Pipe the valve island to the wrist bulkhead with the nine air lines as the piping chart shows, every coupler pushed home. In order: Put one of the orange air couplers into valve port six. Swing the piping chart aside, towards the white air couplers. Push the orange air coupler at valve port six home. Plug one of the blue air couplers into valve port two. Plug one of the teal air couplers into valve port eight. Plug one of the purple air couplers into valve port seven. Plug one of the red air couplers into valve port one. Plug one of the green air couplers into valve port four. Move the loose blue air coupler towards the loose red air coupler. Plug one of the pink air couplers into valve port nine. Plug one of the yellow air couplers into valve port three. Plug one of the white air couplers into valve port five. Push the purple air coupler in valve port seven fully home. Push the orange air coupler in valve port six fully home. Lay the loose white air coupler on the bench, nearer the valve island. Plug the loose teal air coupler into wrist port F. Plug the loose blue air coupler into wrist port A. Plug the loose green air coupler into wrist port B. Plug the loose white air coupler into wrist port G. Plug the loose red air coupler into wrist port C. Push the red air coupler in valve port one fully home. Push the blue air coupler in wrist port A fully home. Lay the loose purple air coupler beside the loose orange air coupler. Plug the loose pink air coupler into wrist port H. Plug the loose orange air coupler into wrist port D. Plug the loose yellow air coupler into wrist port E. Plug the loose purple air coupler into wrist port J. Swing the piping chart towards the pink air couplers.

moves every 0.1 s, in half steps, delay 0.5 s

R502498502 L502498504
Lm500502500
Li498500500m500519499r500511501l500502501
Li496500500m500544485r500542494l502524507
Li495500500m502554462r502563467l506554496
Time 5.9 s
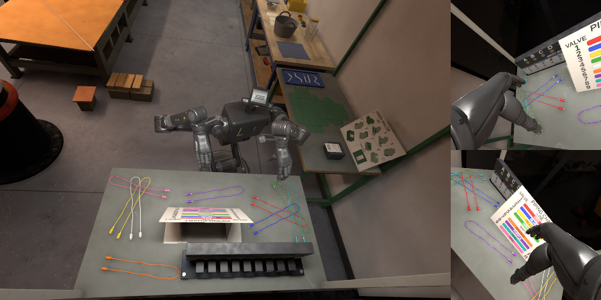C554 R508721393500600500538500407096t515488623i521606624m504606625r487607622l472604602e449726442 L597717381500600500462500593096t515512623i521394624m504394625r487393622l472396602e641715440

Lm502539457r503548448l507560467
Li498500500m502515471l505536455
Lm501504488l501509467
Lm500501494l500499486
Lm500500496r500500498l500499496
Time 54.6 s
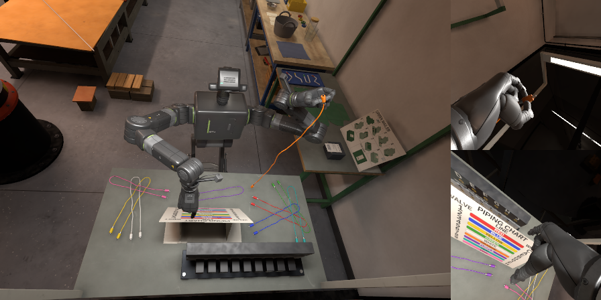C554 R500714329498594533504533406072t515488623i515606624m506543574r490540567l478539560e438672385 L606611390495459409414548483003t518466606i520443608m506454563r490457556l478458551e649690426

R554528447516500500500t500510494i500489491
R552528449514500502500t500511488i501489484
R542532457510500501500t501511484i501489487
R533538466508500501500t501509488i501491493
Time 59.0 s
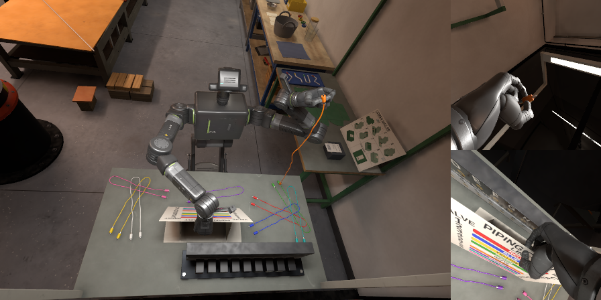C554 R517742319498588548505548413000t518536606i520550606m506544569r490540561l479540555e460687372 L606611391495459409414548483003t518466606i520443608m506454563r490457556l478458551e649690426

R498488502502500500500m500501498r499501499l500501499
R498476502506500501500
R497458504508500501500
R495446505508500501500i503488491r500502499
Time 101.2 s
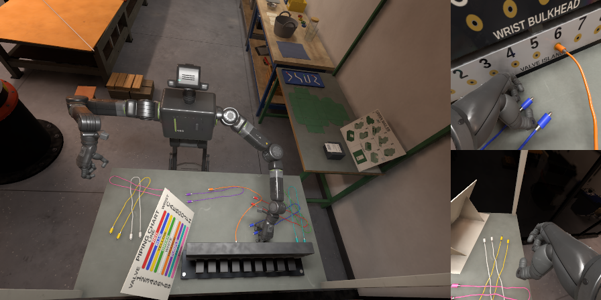C554 R394723360532594485454501411025t516519606i516574608m506544574r490540566l479539560e344711444 L592804320464593498497501600026t517481606i516424607m506457574r490460566l479461560e606737419

Lt499497501
Lt499496501i500504501
Lt499496501i500504501
Lt499495500i500505500
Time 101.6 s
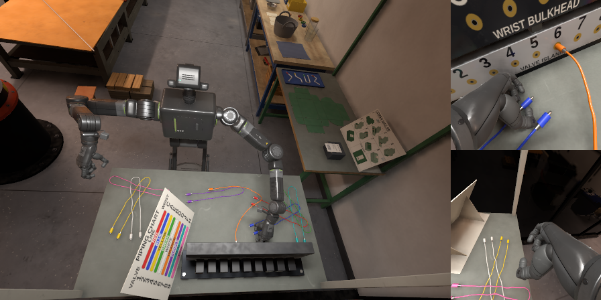C554 R394723360532594485454501411025t516519606i516574608m506544574r490540566l479539560e344711444 L592804320464593498497501600022t518480606i517429607m506457574r490460566l479461560e606737419

Li501505500
Lt500496500i501505500
Lt500496500i501505500
Lt499496501i500505500
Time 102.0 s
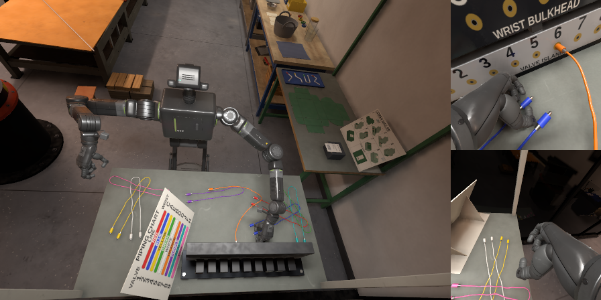C554 R394723360532594485454501411025t516519606i516574608m506544574r490540566l479539560e344711444 L592804320464593498497501600017t518477606i517435608m506457574r490460566l479461560e606737419

Lt499496501i500505501
Lt499497499i500502498
Lt500492496i502508494m500500497r500500498l500499498
Lt501487493i503513491r500500497l501500497
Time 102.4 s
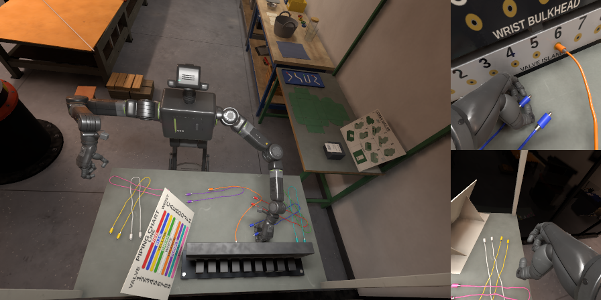C554 R394723360532594485454501411025t516519606i516574608m506544574r490540566l479539560e344711444 L592804320464593498497501600009t518472606i519441608m506457574r490460566l479461560e606737419

Lt501487494m500500497r500500497l501500497
L502502504t501487494i503515492m500500497r500500497l501500497
L502498504m500500497r500500497
L502492504m500500497r500500497l500500498
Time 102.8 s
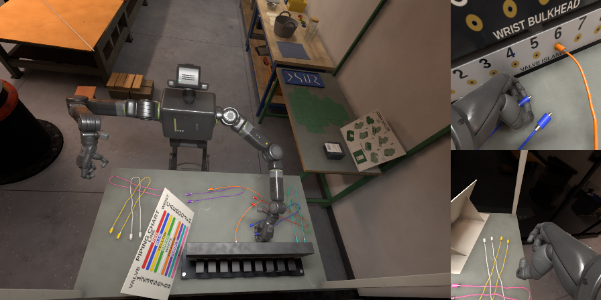C554 R394723360532594485454501411025t516519606i516574608m506544574r490540566l479539560e344711444 L592804320464593498497501600004t518469606i518443608m506457574r490460566l479461559e606737419

L502482504m500500497r500500497l500500498
L502470504t501490495i503514492m500500497l500499498
L502458502t501494497i502510494m500500497r500499497l500499498
L500456500t501497498i502508496m500500497l500499498
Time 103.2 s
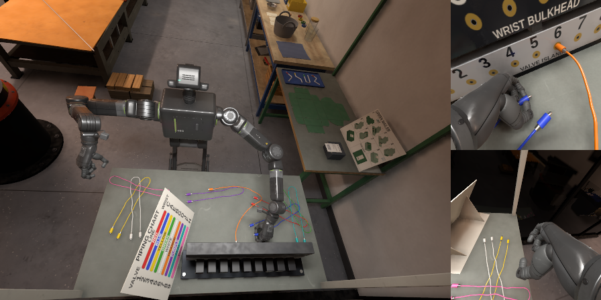C554 R394723360532594485454501411025t516519606i516574608m506544574r490540566l479539560e344711444 L592804320464593498497501600001t518466605i519443607m507456569r490460562l479461555e606737419

L500470500m500499498
Lt500496498r499499499l500499499
Li501509495m500499499e502492498
L500498500
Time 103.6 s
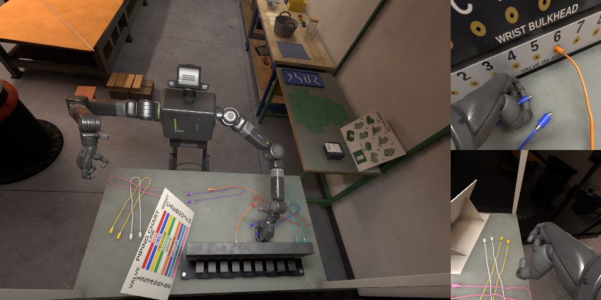C554 R395723359531594485454501411025t516519606i516574608m506544574r490540566l479539560e344711444 L592801320464593499497500600001t518466606i518443608m507456565r491460558l479460553e607736420

Lr500498499
hold
hold
hold
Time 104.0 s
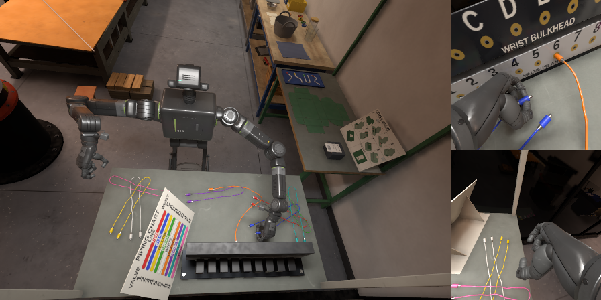C554 R395723359532594485454501411025t516519606i516574608m506544574r490540566l479539560e344711444 L592796320465594499497500600002t518466606i520443608m507456563r490458556l478459551e608733420

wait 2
L500508500
L500516500
L500526500
L500528502
L500526502
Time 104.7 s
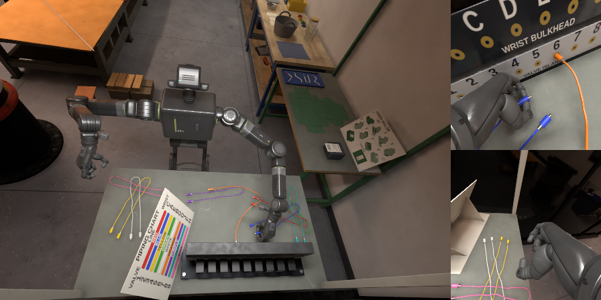C554 R395723359531594485454501411025t516519606i516574608m506544574r490540566l479539560e344711444 L592796320465594499497500600003t518466606i519443608m507455562r490457555l478459551e608732420

L500518500500500502500
L498510500
hold
hold
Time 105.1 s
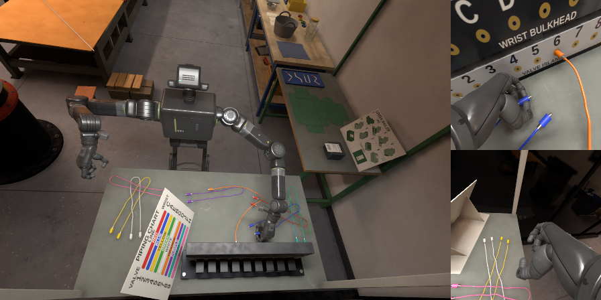C554 R395723359532594485454501411025t516519606i516574608m506544574r490540566l479539560e344711444 L592800320465594499497500600003t518466606i519443608m507455562r490457555l478459551e608734420

hold
hold
L502496500
L502492500
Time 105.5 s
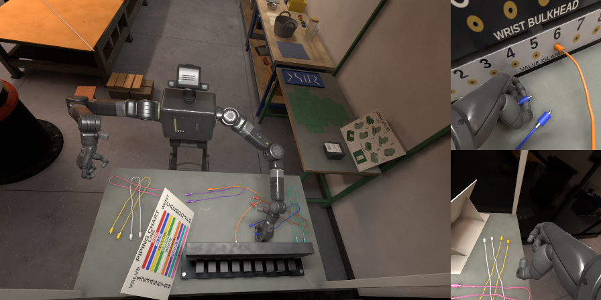C554 R395723359531594485454501411025t516519606i516574608m506544574r490540566l479539560e344711444 L592803320464593499497500600003t518466606i519443608m507455562r490457555l478459551e607736419

L502490500t502496498
L500492500
hold
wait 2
Lt500498499i500505498
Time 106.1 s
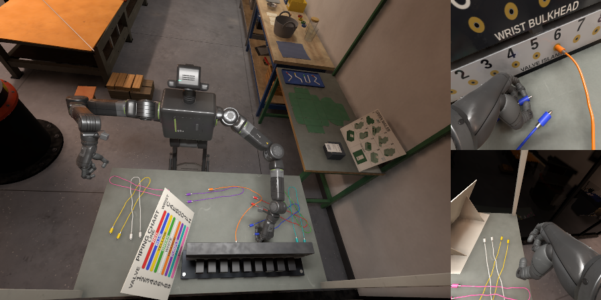C554 R395723359532594485454501411025t516519606i516574608m506544574r490540566l479539560e344711444 L592802320464593499497500600003t518466606i519443608m507455562r490457555l478459551e607736419

Lt499500500i500501500
Lt500501500i500499500
Lt500502500i500499499
Lt500503500i500498499
Lt500503500i500498499
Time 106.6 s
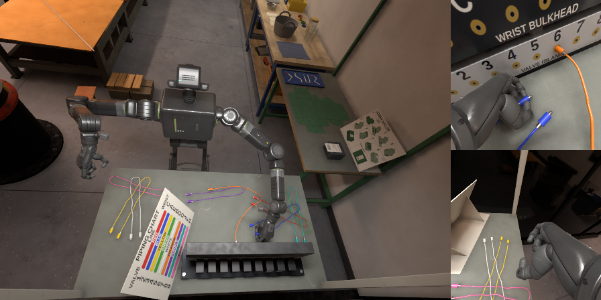C554 R395723359532594485454501411025t516519606i516574608m506544574r490540566l479539560e344711444 L592802320464593499497500600003t519466606i519443608m507455562r490457555l478459551e607736419

Lt499507500i499491500m500501504r500502504l500500502
Lt499504500m500501506l500501503
Li499495500m500500507r500502507l501502506
Lm500500506r500500504l500501503
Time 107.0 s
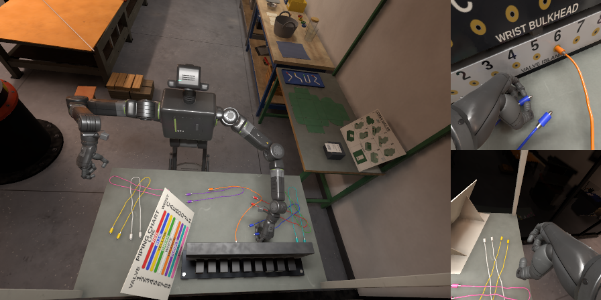C554 R395723359532594485454501411025t516519606i516574608m506544574r490540566l479539560e344711444 L592802320464593499497500600005t518468607i518441609m507455562r490457555l478459551e607736419

Lm500500505r500500504
Ll500500502
L500496500m500500502r500500502
L500490500r500500502
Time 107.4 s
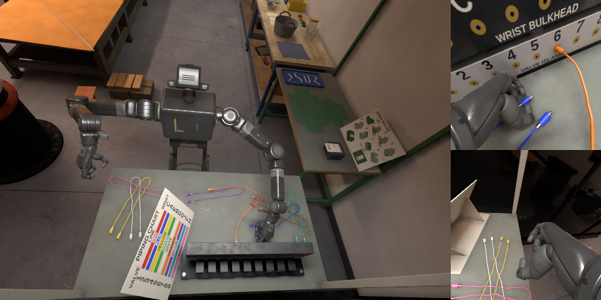C554 R395723359532594485454501411025t516519606i516574608m506544574r490540566l479539560e344711444 L592802320464593499497500600015t518474607i518433608m507456566r490458559l478459553e607736419

L508476500500500498500l500500502
L522460501r500501501
L534452502l501500501
L540458502
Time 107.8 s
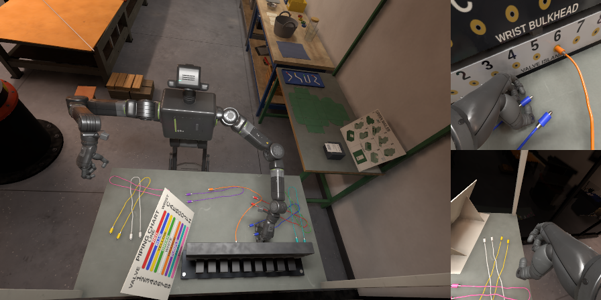C554 R395723359532594485454501411025t516519606i516574608m506544574r490540566l479539560e344711444 L592802320464593499497500600015t517474607i517432608m507456573r490459564l478460556e607736419

L534472502
hold
hold
hold
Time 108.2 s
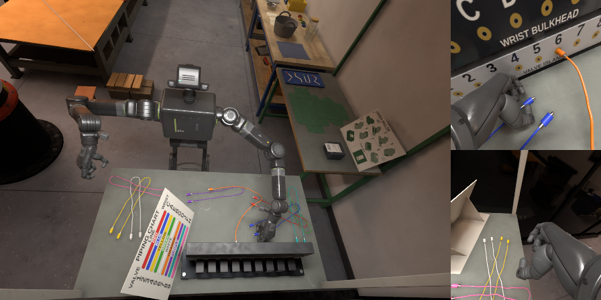C554 R395723359532594485454501411025t516519606i516574608m506544574r490540566l479539560e344711444 L594798320465594499497500600015t517474607i517432608m507456574r490459566l478460559e608734420

L500498500
L500492500
L500468502500492500500
L502446504500480500500
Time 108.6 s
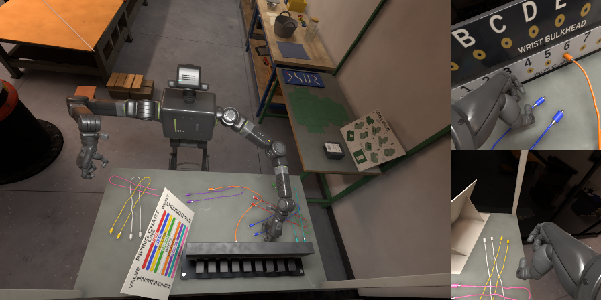C554 R395723359531594485454501411025t516519606i516574608m506544574r490540566l479539560e344711444 L600792321464593499497500600015t517474607i517432608m507456574r490460566l479460559e609732420

L507458512500470500500
L511492519500468500500
L509530516500474500500e511488523
L504544508498482502500e504500508
L500536500e498506500
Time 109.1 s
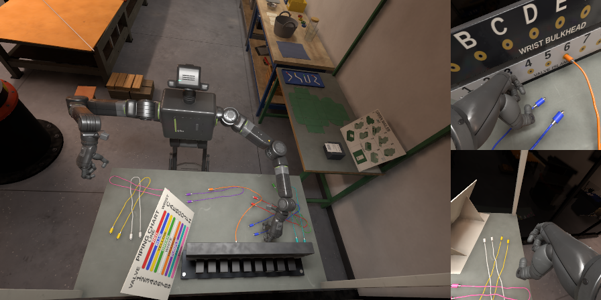C554 R395723359531594485454501411025t516519606i516574608m506544574r490540566l479539560e344711444 L600790320464593499496500600015t517474607i517432608m507456574r490460566l479460559e609731421

L500516500500496500500e498506500
hold
hold
hold
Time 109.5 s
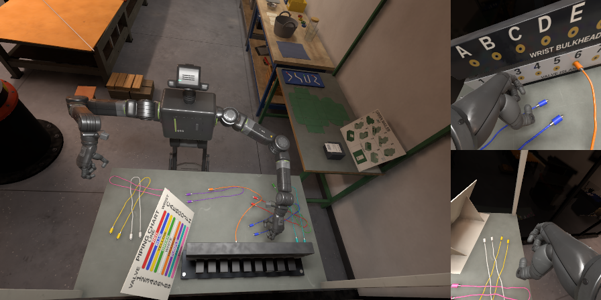C554 R395723360532594485454501411025t516519606i516574608m506544574r490540566l479539560e344711444 L602787323466594492477500597015t517474607i517432608m507456574r490460566l479460559e613726427

L486508495500508500500t500501500i500499500
L472520491500518500500
L459532488500524500500
L457538488500524500500i500500499
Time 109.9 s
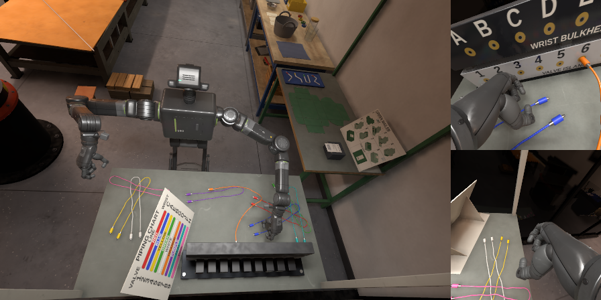C554 R395723359531594485454501411025t516519606i516574608m506544574r490540566l479539560e344711444 L602792323465593490472500596015t517474607i517432608m507456574r490460566l479460559e613727427

L468536492500518500500
L484532497
L498524500
L498516500500500500500
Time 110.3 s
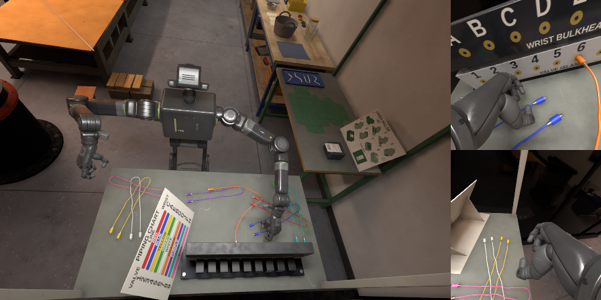C554 R395723360531594485454501411025t516519606i516574608m506544574r490540566l479539560e344711444 L599794322465593492477500597016t517475607i517431608m507456574r490460566l479460559e612729425

L500508500
L500502500
hold
hold
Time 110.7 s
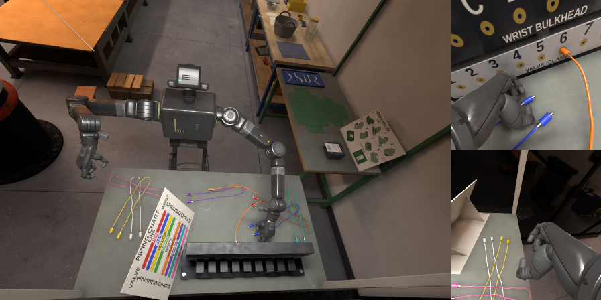C554 R394723359532594485454501411025t516519606i516574608m506544574r490540566l479539560e344711444 L593801321464593496490500599017t517475607i517431607m507456574r490460566l479460559e609734421

Lt500497500i500502501
L500500500t500495500i500505501
hold
Lt500497500i501506500
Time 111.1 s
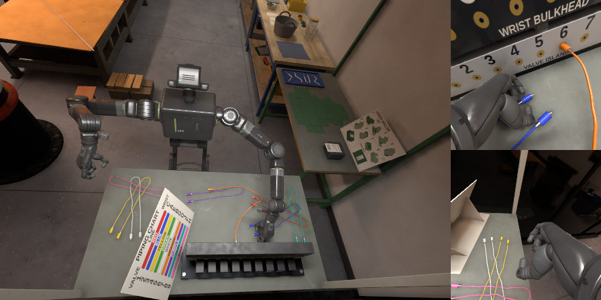C554 R395723359532594485454501411025t516519606i516574608m506544574r490540566l479539560e344711444 L593803321464593496490500599017t517475607i517431607m507456574r490460566l479460559e608735421

Li501506500
Lt500498500i501506500
Lt500498500i501506500
Lt500497500i501506500
Lt500498498i500503497
Lt501491495i501508494m500500498r500500497l500500498
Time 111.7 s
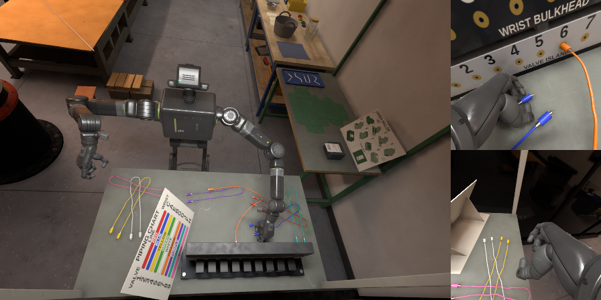C554 R395723359532594485454501411025t516519606i516574608m506544574r490540566l479539560e344711444 L593804321464593496490500599009t518470607i518437608m507456574r490460566l479460559e608735421

Lt502485492i503513490m500500497
Li503514491m500500497r500500497l500500497
Lt502485493i503516491m500500497r500500497
L500494500m500500497r500500497l501499498
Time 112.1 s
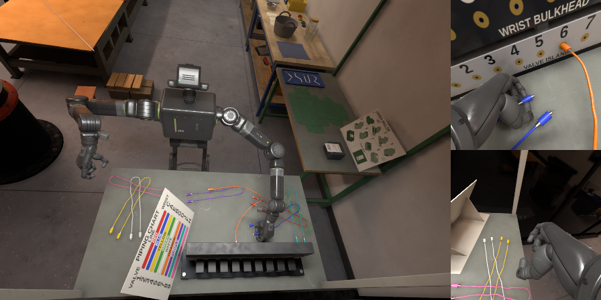C554 R395723359532594485454501411025t516519606i516574608m506544574r490540566l479539560e344711444 L593804321464593496490500599004t517469607i519443609m507456574r490460566l479460559e608735421

L500488500t501490495i502512494m500500497r500500497l501499498
L500478500m500500497r500500497l500499498
L500470500m500500497l500500498
L500462500m500500497r500499497l500500498
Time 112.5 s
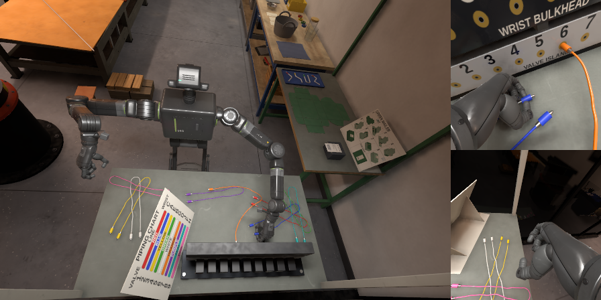C554 R395723359532594485454501411025t516519606i516574608m506544574r490540566l479539560e344711444 L593804321464593496490500599002t518466605i519443607m507456571r490460563l479460557e608735421

L500460500
L500470500t502490495m500499498l500499498
Lm500499498r499499499
hold
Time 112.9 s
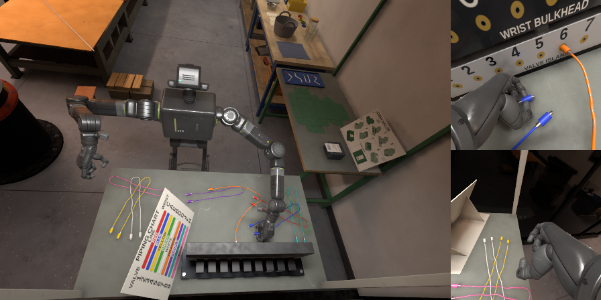C554 R395723359532594485454501411025t516519606i516574608m506544574r490540566l479539560e344711444 L593802321464593496490500599002t517466606i519444608m507456567r490460560l479459554e608734421

hold
Lr500498499
hold
L498500500
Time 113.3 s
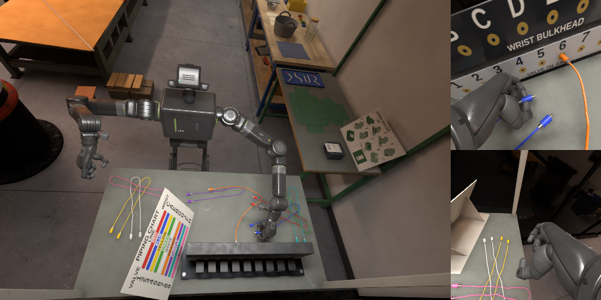C554 R395723359532594485454501411025t516519606i516574608m506544574r490540566l479539560e344711444 L593795321465593496489500599002t517466606i519444608m507456564r491459557l479459552e610731422

hold
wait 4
L500488500502490500500
L500478502504478500500
L500466502504468500500
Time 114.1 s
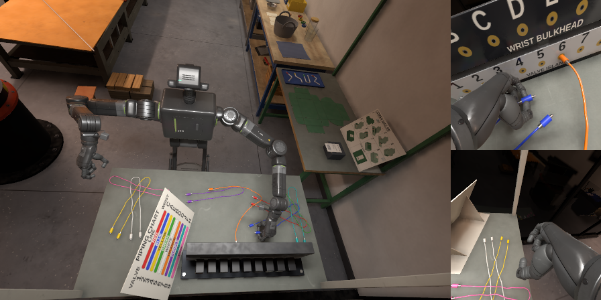C554 R395723359532594485454501411025t516519606i516574608m506544574r490540566l479539560e344711444 L593795321464593496490500599002t517466606i519444608m507455563r490457555l478458551e610731422

L500464502506462500500
L500462502506458502500t503488494i502513492
L502464502506456502500t502487493i502515490
L508468504506456502500t502485492i503516490e506480504
L512474503506456502500t502485492
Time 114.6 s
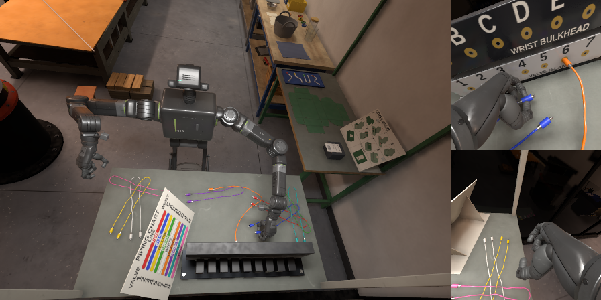C554 R395723359531594485454501411025t516519606i516574608m506544574r490540566l479539560e344711444 L593793321465593495480498598002t517466606i519444608m507455563r490457555l478458551e610730423

L518480505506456504500
L520484507506456504500
L524486507506458504500
L528490507506458504500
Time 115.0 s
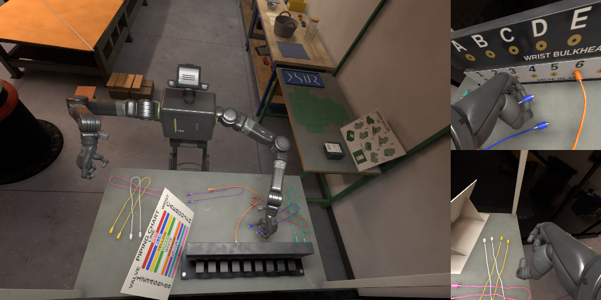C554 R395723359531594485454501411025t516519606i516574608m506544574r490540566l479539560e344711444 L593786321466593488454494589002t518466606i519444608m507455563r490457555l478458551e612726425

L530494507504458506500
L532496510504458506500
L532498510504456506500
L534500510504458504500
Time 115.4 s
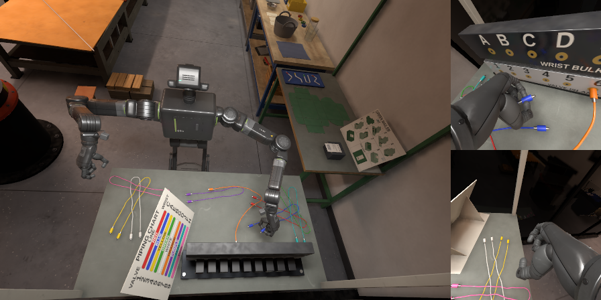C554 R395723359532594485454501411025t516519606i516574608m506544574r490540566l479539560e344711444 L597782322468593482430490571002t518466606i519444608m507455563r490457555l478458551e613723425

L536502508504458506500
L536504506504458506500
L536504504502456506500e493498484
L536508500502456506500
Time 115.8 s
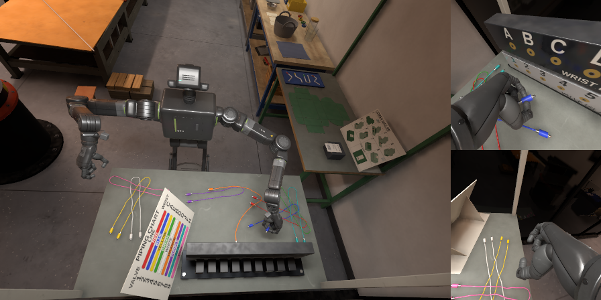C554 R395723359531594485454501411025t516519606i516574608m506544574r490540566l479539560e344711444 L603781323471592476414485548002t518466606i519444608m507455563r490457555l478458551e612723424

L537514490502458506500
L533524480502462506500
L524532463500472504500
L514538451500486502500
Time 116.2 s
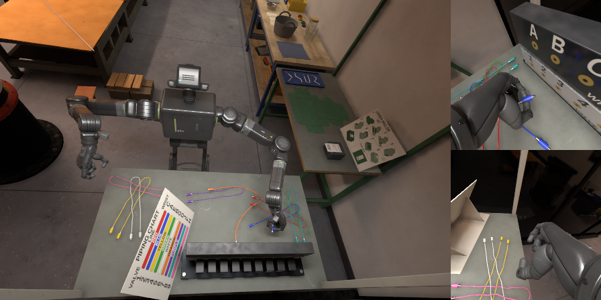C554 R395723359531594485454501411025t516519606i516574608m506544574r490540566l479539560e344711444 L610782325475592470404480521002t518466606i519444608m507455563r490457555l478458551e612724423

L504534452500496500500
L502524464
L501512480
hold
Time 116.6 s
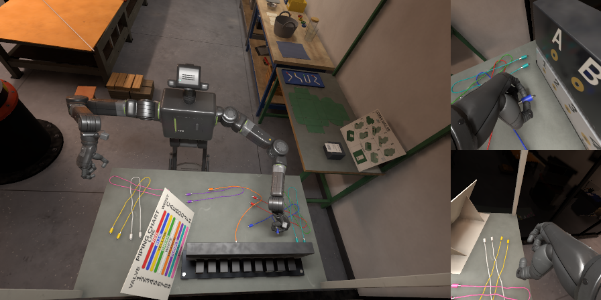C554 R395723359532594485454501411025t516519606i516574608m506544574r490540566l479539560e344711444 L617785322480591464403476494002t518466606i519444608m507455563r490457555l478458551e609725417

hold
hold
hold
hold
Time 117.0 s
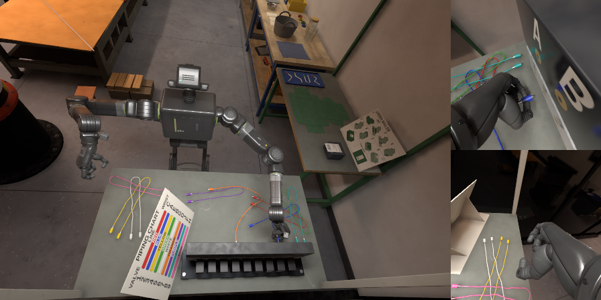C554 R395723359531594485454501411025t516519606i516574608m506544574r490540566l479539560e344711444 L619792313480591464404475490002t518466606i519444608m507455563r490457555l478458551e601729407

hold
L502498502
hold
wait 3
L498498494502498500500
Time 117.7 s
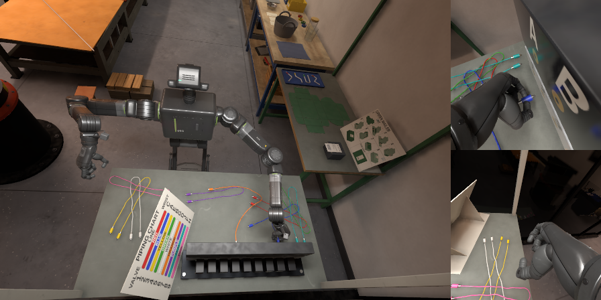C554 R395723359532594485454501411025t516519606i516574608m506544574r490540566l479539560e344711444 L619792313481591464403476490002t518466606i519444608m507455563r490457555l478458551e601730406

L498498490
L499498486502500500500
L501498486502500498500
L501496484
L499498486
L501498486
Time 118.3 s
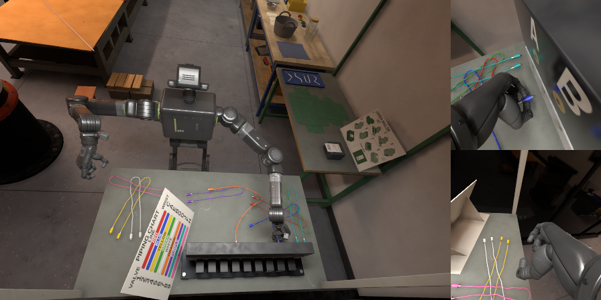C554 R395723359532594485454501411025t516519606i516574608m506544574r490540566l479539560e344711444 L619792313481591464404476490002t518466606i519444608m507455563r490457555l478458551e600730406

L501498488
L501496488
L499496486
L497498484
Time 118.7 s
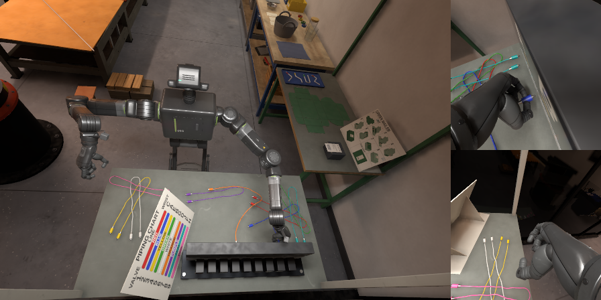C554 R395723359531594485454501411025t516519606i516574608m506544574r490540566l479539560e344711444 L619792310481592465403476489002t518466606i519444608m507455563r490457555l478458551e597730402

L497498484
L497496486t506486492i503516489
L499494486
L501496486
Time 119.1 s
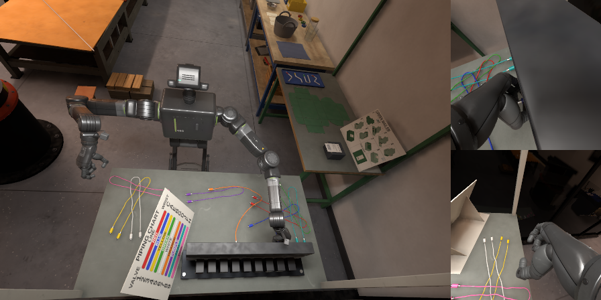C554 R394723359532594485454501411025t516519606i516574608m506544574r490540566l479539560e344711444 L619792308482592465403477489002t516466606i519444608m507455563r490457555l478458551e595730400

L501498486
L499500486
L497502486500500502500
L497500486
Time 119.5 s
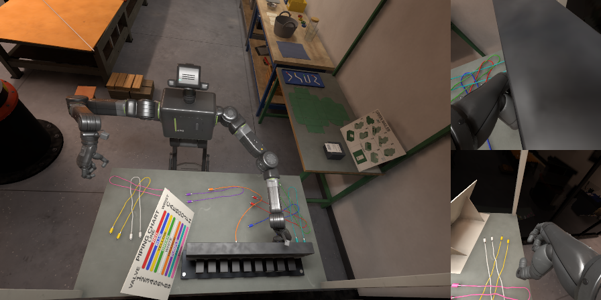C554 R395723360532594485454501411025t516519606i516574608m506544574r490540566l479539560e344711444 L619792307482592465403477488002t515466606i519444608m507455563r490457555l478458551e593730398

hold
L498496490
hold
hold
